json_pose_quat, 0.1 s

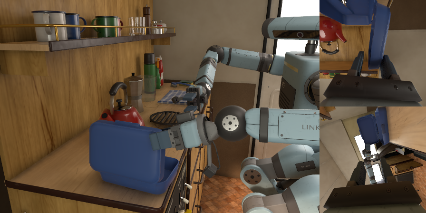R 523 249 933, 18 98 -10, -10 -8 -99, 40. L 528 647 962, 94 -5 -34, 12 98 19, 44. Camera 381 1182 1212, 25 -92 -29, -96 -27 0
{"right": {"position": [0.523, 0.249, 0.933], "rotation": [0.670, -0.735, 0.099, -0.034], "gripper": 0.040}, "left": {"position": [0.528, 0.647, 0.962], "rotation": [0.574, 0.102, 0.811, 0.043], "gripper": 0.044}}

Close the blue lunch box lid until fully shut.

{"right": {"position": [0.522, 0.250, 0.933]}, "left": {"position": [0.524, 0.626, 0.957], "rotation": [0.570, 0.156, 0.797, 0.122]}}
